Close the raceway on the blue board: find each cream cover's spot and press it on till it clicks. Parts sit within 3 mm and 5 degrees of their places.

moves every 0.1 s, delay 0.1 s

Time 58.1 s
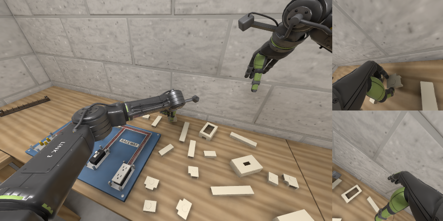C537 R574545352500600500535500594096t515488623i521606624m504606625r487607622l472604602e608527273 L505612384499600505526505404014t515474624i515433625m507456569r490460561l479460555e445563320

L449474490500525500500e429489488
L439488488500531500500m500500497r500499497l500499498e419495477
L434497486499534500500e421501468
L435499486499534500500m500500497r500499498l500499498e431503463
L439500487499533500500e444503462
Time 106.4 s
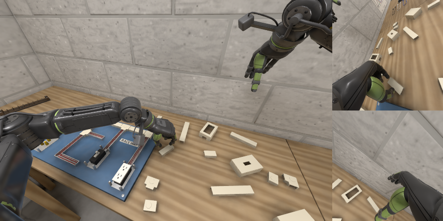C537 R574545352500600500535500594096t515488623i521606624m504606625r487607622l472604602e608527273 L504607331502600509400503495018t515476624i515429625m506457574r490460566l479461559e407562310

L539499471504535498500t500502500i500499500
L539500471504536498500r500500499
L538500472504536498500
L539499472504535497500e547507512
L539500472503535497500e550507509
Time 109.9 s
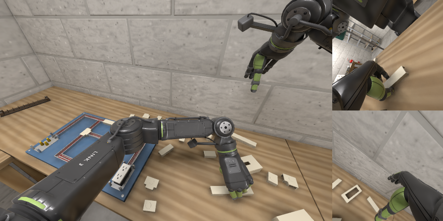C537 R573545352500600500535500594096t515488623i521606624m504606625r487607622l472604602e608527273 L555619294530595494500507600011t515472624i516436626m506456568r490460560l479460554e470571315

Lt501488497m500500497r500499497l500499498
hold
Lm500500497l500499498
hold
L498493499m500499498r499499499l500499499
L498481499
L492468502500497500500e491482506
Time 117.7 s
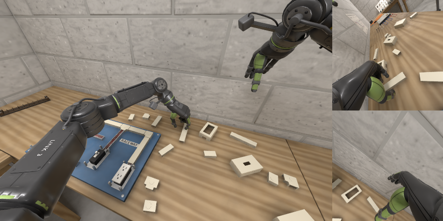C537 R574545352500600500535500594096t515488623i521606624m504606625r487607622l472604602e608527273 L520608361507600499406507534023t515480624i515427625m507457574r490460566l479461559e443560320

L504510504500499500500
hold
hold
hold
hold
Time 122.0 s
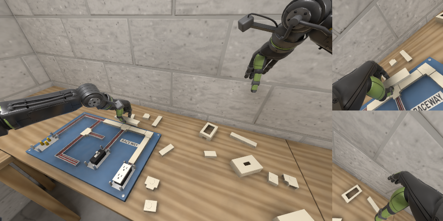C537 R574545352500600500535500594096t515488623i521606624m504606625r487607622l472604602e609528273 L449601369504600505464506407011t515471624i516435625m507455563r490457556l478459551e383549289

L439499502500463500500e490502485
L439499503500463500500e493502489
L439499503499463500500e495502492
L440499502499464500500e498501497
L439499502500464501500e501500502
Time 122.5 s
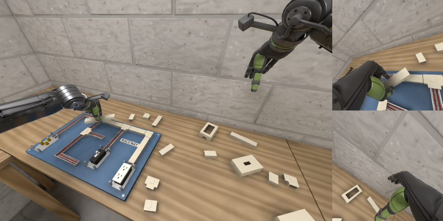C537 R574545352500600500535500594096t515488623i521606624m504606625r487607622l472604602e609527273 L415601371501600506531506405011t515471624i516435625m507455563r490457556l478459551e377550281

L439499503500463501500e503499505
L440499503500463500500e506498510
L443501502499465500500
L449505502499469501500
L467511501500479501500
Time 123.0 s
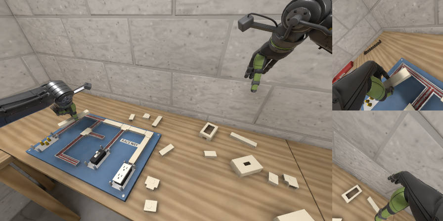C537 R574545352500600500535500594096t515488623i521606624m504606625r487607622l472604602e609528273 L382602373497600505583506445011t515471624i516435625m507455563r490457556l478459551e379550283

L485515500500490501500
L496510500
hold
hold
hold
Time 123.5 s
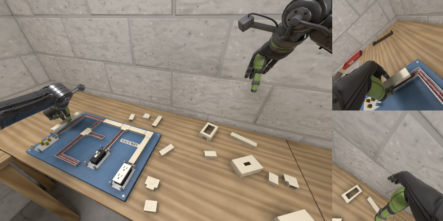C537 R574545352500600500535500594096t515488623i521606624m504606625r487607622l472604602e609528273 L373607374495600504592506462011t515471624i516435625m507455563r490457556l478459551e381551286

Lt502489497
hold
L503498499
hold
hold
hold
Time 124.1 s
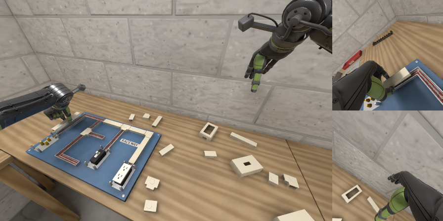C537 R574545352500600500535500594096t515488623i521606624m504606625r487607622l472604602e609528273 L373607374495600504592506462011t516471624i516435625m507455563r490457556l478459551e381551287

L501499499499499500500
L501500499497499500500
L502503499
L501506499
L501509499
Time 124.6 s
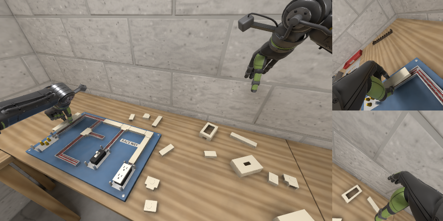C537 R574545352500600500535500594096t515488623i521606624m504606625r487607622l472604602e609528273 L374609374495600501593505463011t516471624i516435625m507455563r490457556l478459551e382551288

L500508499
L501506499
L501504499
L501502499
L501501499
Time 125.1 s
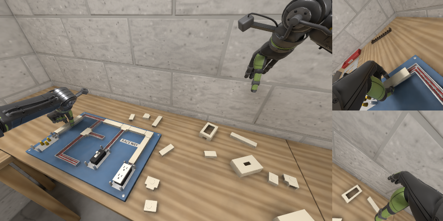C537 R574545352500600500535500594096t515488623i521606624m504606625r487607622l472604602e609528273 L374613374495600501593505463011t516471624i516435625m507455563r490457556l478459551e382553288

hold
hold
hold
L500501498501501500500t502480494i503519494m500500501r500500501
L500505498502501500500t503469487i505531486l500500501
L500510498t504465485i506534484
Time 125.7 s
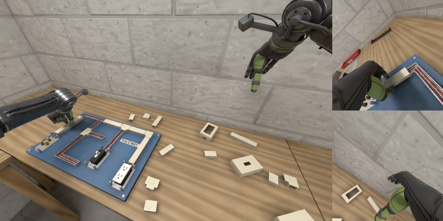C537 R574545352500600500535500594096t515488623i521606624m504606625r487607622l472604602e609528273 L373614374495600502592506462011t516471624i516435625m507455563r490457556l478459551e382553288

L500512499t504465484l500499500
L500514499r500500499e503502503
L500517499t504466485m500500499e503500503
L499517499t504466485e502502503
hold
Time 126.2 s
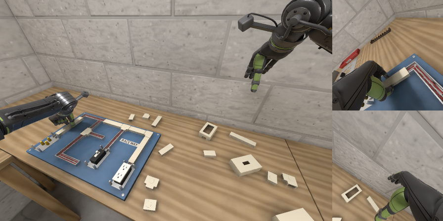C536 R574545353500600500535500594096t515488623i521606624m504606625r487607622l472604602e607528275 L373616375494600504592507462009t515469623i515435625m507455563r490457556l478458551e381553290

hold
hold
L499508498
L499501498t503474490i505527489
L499499499t501491498i502510498
Lt500501500i500499500
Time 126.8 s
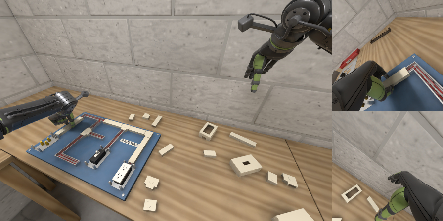C537 R574545353500600500535500594096t515488623i521606624m504606625r487607622l472604602e608528274 L373616374495600503592506462009t515469623i515435625m507455562r490457556l478458551e382553289

L500498498t500502500i500496500
L500496498t500504499i500495500
L500488499t500507500i500493500m500501505r500502503l500502503
L501477499t500507500i500496500m500501506r500503504l500501503
L502463499500501500500t500504501m500500506r500502506l500501504
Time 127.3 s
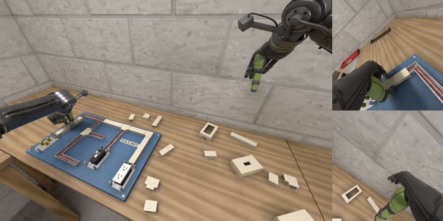C537 R574545352500600500535500594096t515488623i521606624m504606625r487607622l472604602e609528273 L373614374495600503592506462017t515475623i515429625m507455563r490457557l478458552e382553288

L504452500500503500500m499500506
L509446501500507499500m499500505r500500503l501502504
L515446503500511499500m500501504r500500502e501483498
L524457508499519499500m500500502r500500502l501501503
L532471512498527499500r500500502
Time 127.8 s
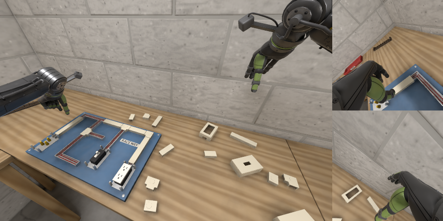C537 R574545352500600500535500594096t515488623i521606624m504606625r487607622l472604602e609527273 L378587375496600503586505450022t515479624i515427625m506457573r490460564l479461558e381545286

L536488513498530499500m500500501r500500502
L535498512498529499500
L527505509498522499500
L518507506499515499500
L508505502500507499500
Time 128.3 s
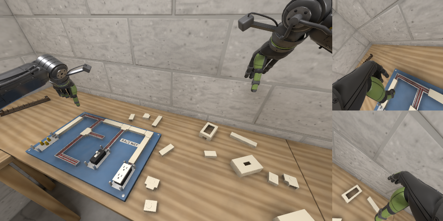C537 R574545352500600500535500594096t515488623i521606624m504606625r487607622l472604602e609527273 L393584381499600500556501417022t515479624i515427625m506457574r490460566l479461559e382545287

hold
hold
L501498499
hold
Ri499500500m500493500r500499500
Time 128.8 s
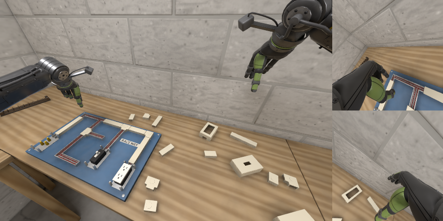C537 R574545352500600500535500594096t515488623i521606624m504606625r487607622l472604602e609527273 L396585382500600500551500414022t515479624i515427625m506457574r490460566l479461559e382545287

Ri497500500m500467494r500480501l501492504
Ri495500500m501445473r501448487l503463506
Ri495500500m502449457r502437457l507439486
Rm502472461r502458447l506447460
Rm501491478r502486461l505473456
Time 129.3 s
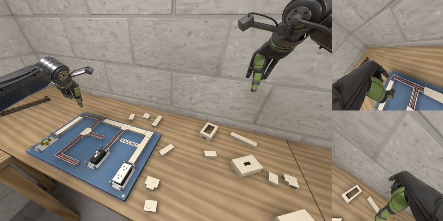C537 R574545352500600500535500594073t515488623i516605624m505547591r489544594l476552600e609527273 L395585382500600500551500414022t515479624i515427625m506457574r490460566l479461559e382545288

Rm500497492r501499487l501496474
Rm500500494r500500498l500500491
Rr500500498
Rr500501497l500500498
R498497491r500500498l500500498
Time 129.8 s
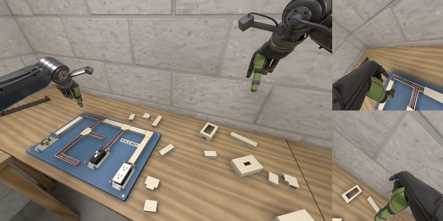C537 R574545352500600500535500594072t515488623i515605624m506544574r490540568l479538563e609527273 L395585382500600500551500414022t515479624i515427625m506457574r490460566l479461559e382545288

R494493481r500500498
R489492466r500500499l500500498
R484496453
R485502454
R489506465
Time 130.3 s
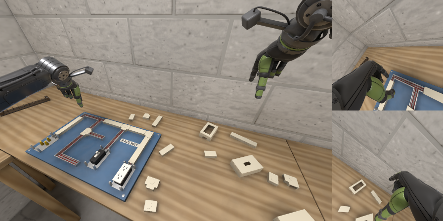C537 R568543337500600501535499594072t515488623i515605624m506544574r490540566l478539560e612526268 L395585382500600500551500414022t515479624i515427625m506457574r490460566l479461559e382545288

R494506480
hold
L501499499
hold
hold
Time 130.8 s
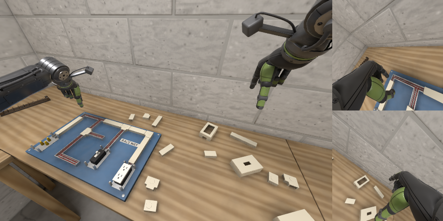C537 R565545330500600500535500594072t515488623i515605624m506544574r490540566l478539560e614527265 L396585382500600500551500414022t515479624i515427625m506457574r490460566l479461559e383545288

hold
R501499498
R502499498
hold
hold
hold
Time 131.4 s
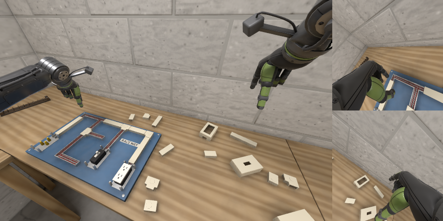C537 R566545330500600500535500594072t515488623i515605624m506544574r490540566l478539560e615527265 L395585382500600500551500414022t515479624i515427625m506457574r490460566l479461559e382545288

hold
R500499499500500501500
R498501499500500503500
R494503499501500506500
R490505500501500509500
R487506500501500512500e503505499
R483507500500501515500e505506497
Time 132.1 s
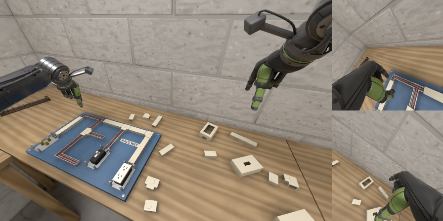C537 R561547331490599501535503594072t515488623i515605624m506544574r490540566l478539560e615529266 L395585382500600500551500414022t515479624i515427625m506457574r490460566l479461559e382545288

R479508499500501518500e505508498
R476508498499502522500e506511498
R473505497498503526500e507512496
R471503495497503529500e507514496
R469500493495504531500e508514495
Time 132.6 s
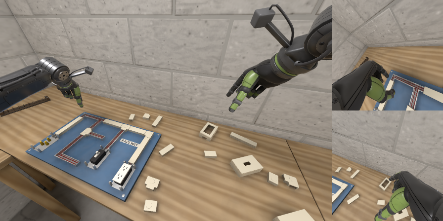C537 R547550330452588501535518592072t515488623i515605624m506544574r490540566l478539560e618533264 L395585382500600500551500414022t515479624i515427625m506457574r490460566l479461559e382545288

R469496491493506534500e508514494
R470492490490507537500e509517493
R472487489487508540500e509518492
R475481489484509542500e509517491
R480476490481509544500e508517491
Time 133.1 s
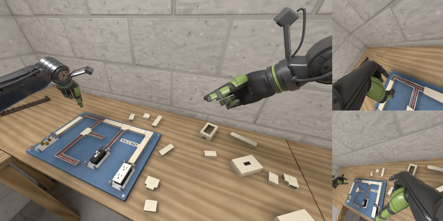C537 R527543326405531500519558579072t515488623i515605624m506544574r490540566l478539560e623543260 L395585382500600500551500414022t515479624i515427625m506457574r490460566l479461559e382545288

R486472491478509546500e508518490
R493468493474509547500e508517489
R500464496472508548500e506514490
R506462500469507550500e505512491
R513462504467505551500
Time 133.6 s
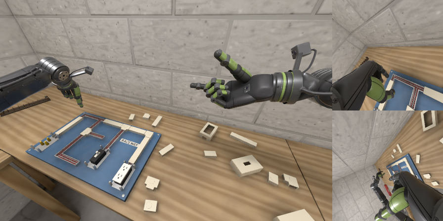C537 R523525324411458518471583548072t515488623i515605624m506544574r490540566l478539560e626549255 L395585382500600500551500414022t515479624i515427625m506457574r490460566l479461559e382545288

R520464509466504552500
R526467514465503553500
R530473518464502553500
R533483522464501553500
R534493525464501553500
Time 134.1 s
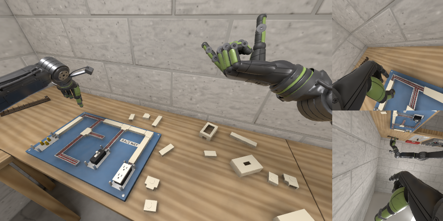C537 R538508334478428566407537509072t515488623i515605624m506544574r490540566l478539560e627553253 L395585382500600500551500414022t515479624i515427625m506457574r490460566l479461559e382545288

R533504526464501552500
R532516525464502550500
R529527522464504548500
R523536518464505545500
R519543512465507543500
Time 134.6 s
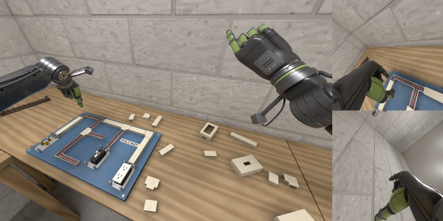C537 R557518348526490596414452518072t515488623i515605624m506544574r490540566l478539560e626558257 L395585382500600500551500414022t515479624i515427625m506457574r490460566l479461559e382545288

R515549506465508540500e495502508
R510551499466510536500
R506550492468511531500
R503550485469511527500
R502545481471512523500
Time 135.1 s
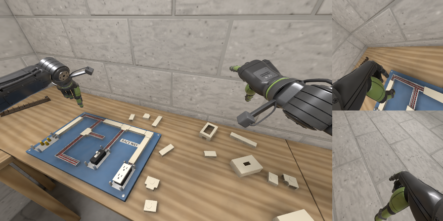C537 R562548348522564573464435567072t515488623i515605624m506544574r490540566l478539560e623560261 L395586382500600500551500414022t515479624i515427625m506457574r490460566l479461559e382545288

R501541477472513520500
R500537475474512517500
R500532474476511513500
R500527474478510510500
R500522475481510507500
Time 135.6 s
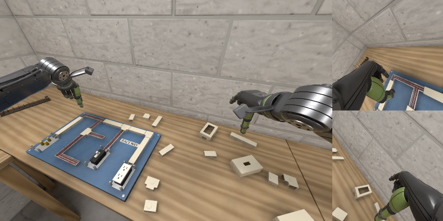C537 R561570334507595531499469595072t515488623i515605624m506544574r490540566l478539560e622563264 L395586382500600500551500414022t515479624i515427625m506457574r490460566l479461559e382545288

R501518476484509505500
R501514479486507504500
R501510482488505503500
R501507486491504502500
R501505490494503501500
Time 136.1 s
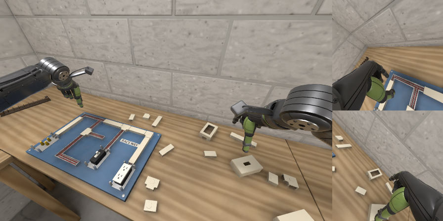C537 R561579322501600504514496599072t515488623i515605624m506544574r490540566l478539560e621563265 L395586382500600500551500414022t515479624i515427625m506457574r490460566l479461559e382545288

R501502494
R501500497499501500500
hold
hold
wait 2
R510496501500499500500t500503501i500494502
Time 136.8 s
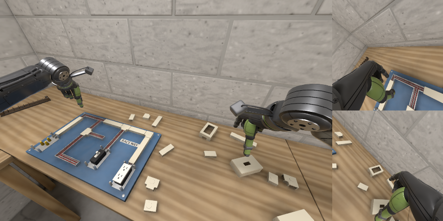C537 R561580320500600500517500599072t515488623i515605624m506544574r490540566l478539560e621563266 L395586382500600500551500414022t515479624i515427625m506457574r490460566l479461559e382545288

R523493502500499499500t500512502i500484502
R540492504500498499500t500511501
R552493506500497498500t500512500i500494500
R560496507500497498500t500502499i500498499
R563498508500497498500t500504500
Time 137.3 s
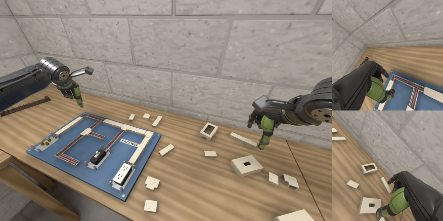C537 R579577323503600499513500599051t515501624i515591626m506544574r490540566l478539560e628562251 L395585382500600500551500414022t515479624i515427625m506457574r490460566l479461559e382545288

R564498508500497497500t500513500i500487500m500500499r500500499l500501499
R565499507500497497500t500503500i500500501m501500500r499500500
R564499505500497497500i500502500r500500501l501500500
R564499503500497497500m500500501r500500501
R563499502501497496500
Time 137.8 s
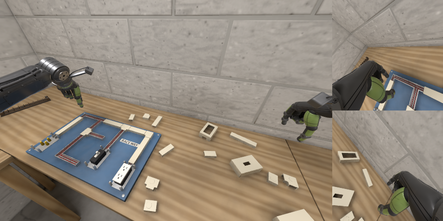C537 R611577326506600499508501600044t515507624i515587626m507544574r490540566l478539559e631561239 L395585382500600500551500414022t515479624i515427625m506457574r490460566l479461559e382545288

R564499500501497496500i500501500
R564499498500496496500
R563499494500496496500
R562498489500496496500
R561498484500495495500
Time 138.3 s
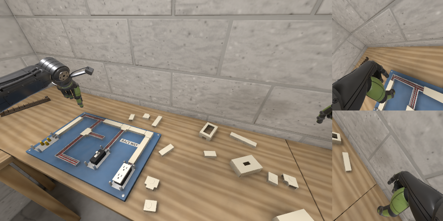C537 R645577326512599499502501600047t515504624i515589625m506544574r490540566l479539560e632560235 L395585382500600500551500414022t515479624i515427625m506457574r490460566l479461559e382545288

R558499477501494495500
R554499469501494494500
R549499459500494494500
R541500452500494494500
R532503446501494494500
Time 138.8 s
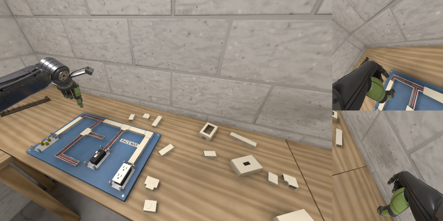C537 R676577312521598501492500600047t515504624i515589625m506544574r490540566l479539560e633558231 L395585382500600500551500414022t515479624i515427625m506457574r490460566l479461559e382545288

R525508444501494494500
R516523454500495496500e497484455
R510538467500497497500e496486464
R505539482
R502529491
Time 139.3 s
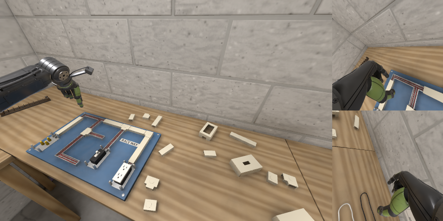C537 R689587287529596504482501598047t515504624i515589625m506544574r490540566l479539560e632551209 L395585382500600500551500414022t515479624i515427625m506457574r490460566l479461559e382545289

R500516497500499500500
R499505499
hold
hold
hold
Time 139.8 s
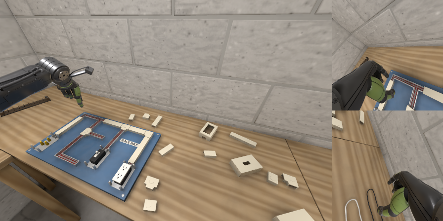C537 R690596285529596505482501598047t515504624i515589625m506544574r490540566l479539560e631550206 L395585382500600500551500414022t515479624i515427625m506457574r490460566l479461559e382545288

hold
R498498501
hold
R498498501
hold
hold
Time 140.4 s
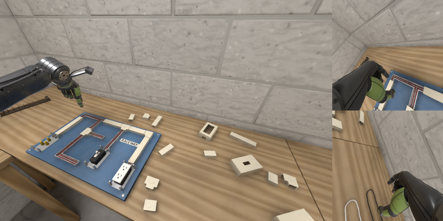C537 R689595285529596505482501598047t515504624i515589625m506544574r490540566l479539560e631550206 L395585382500600500551500414022t515479624i515427625m506457574r490460566l479461559e382545288

hold
B499502500
B498508500
B495517500
B491527500
B488537500
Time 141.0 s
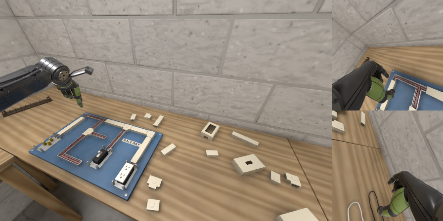C537 R688596286529596505482501598047t515504624i515589625m506544574r490540566l479539560e631550206 L395585382499600500551500414022t515479624i515427625m506457574r490460566l479461559e382545288

B486545500
B484552500
B482557500
B480561500
R499499499 B480564500
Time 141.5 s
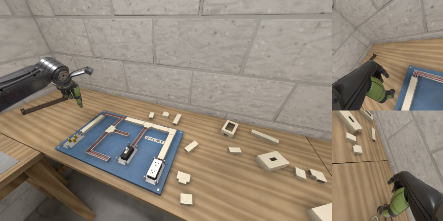C537 R689595285529596505482501598047t515504624i515589625m506544574r490540566l479539560e631550206 L395585382500600500551500414022t515479624i515427625m506457574r490460566l479461559e382545288

B479566500
B480565499
B480564500
B481561500
B482556500
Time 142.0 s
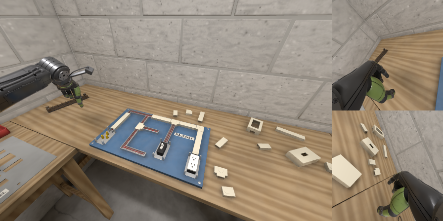C537 R689595285529595505482501598047t515504624i515589625m506544574r490540566l479539560e635550207 L395585382500600500551500414022t515479624i515427625m506457574r490460566l479461559e386545289

B484550500
B486543500
B489534500
B492525500
B495516500
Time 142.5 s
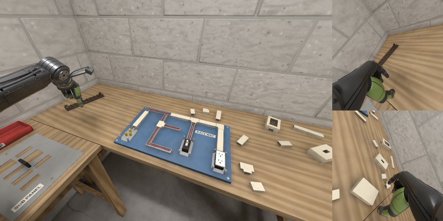C537 R690595285530595505482501598047t515504624i515589625m506544574r490540566l479539560e634550207 L396585382500600500551500414022t515479624i515427625m506457574r490460566l479461559e385545289

hold
hold
hold
hold
hold
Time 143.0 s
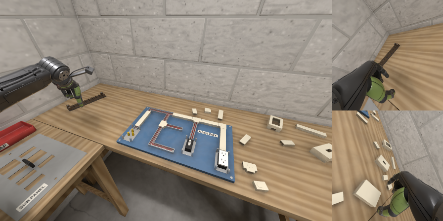C537 R689596285529596505482501598047t515504624i515589625m506544574r490540566l479539560e630550206 L395585382500600500551500414022t515479624i515427625m506457574r490460566l479461559e382545288

hold
hold
hold
hold
R497501499
